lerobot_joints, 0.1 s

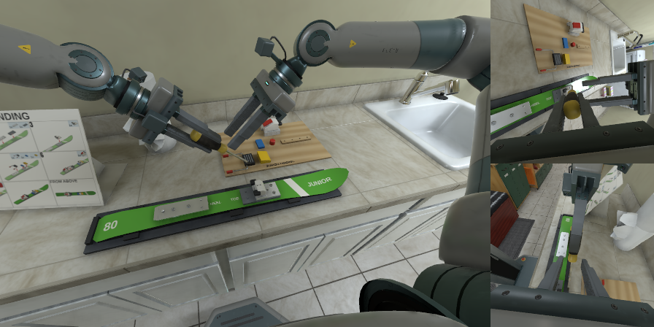R joints 114 50 -101 121 -56 50 -27, 500 -74 235, 0 66 -75, 100 0 0, 44. L joints 134 31 -130 121 -24 23 39, 500 -20 228, 1 -71 -71, 0 -71 71, 29. Torso joints 712. Base. Head -14 46. Camera 133 -20 524, 67 -16 -72, -23 -97 0
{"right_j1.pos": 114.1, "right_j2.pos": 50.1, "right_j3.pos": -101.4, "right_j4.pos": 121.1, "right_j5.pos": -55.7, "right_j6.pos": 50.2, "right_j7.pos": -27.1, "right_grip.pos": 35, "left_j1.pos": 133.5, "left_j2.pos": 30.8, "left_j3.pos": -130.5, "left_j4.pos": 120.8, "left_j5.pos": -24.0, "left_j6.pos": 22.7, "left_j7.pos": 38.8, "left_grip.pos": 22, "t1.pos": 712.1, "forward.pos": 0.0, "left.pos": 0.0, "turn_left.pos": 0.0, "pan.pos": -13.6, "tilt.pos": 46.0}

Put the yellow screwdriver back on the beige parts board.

{"right_j1.pos": 112.2, "right_j2.pos": 47.2, "right_j3.pos": -102.9, "right_j4.pos": 122.0, "right_j5.pos": -59.9, "right_j6.pos": 46.1, "right_j7.pos": -24.7, "right_grip.pos": 35, "left_j1.pos": 133.5, "left_j2.pos": 30.8, "left_j3.pos": -130.4, "left_j4.pos": 120.8, "left_j5.pos": -24.0, "left_j6.pos": 22.6, "left_j7.pos": 38.8, "left_grip.pos": 0, "t1.pos": 712.1, "forward.pos": 0.1, "left.pos": 0.0, "turn_left.pos": 0.0, "pan.pos": -13.5, "tilt.pos": 45.8}
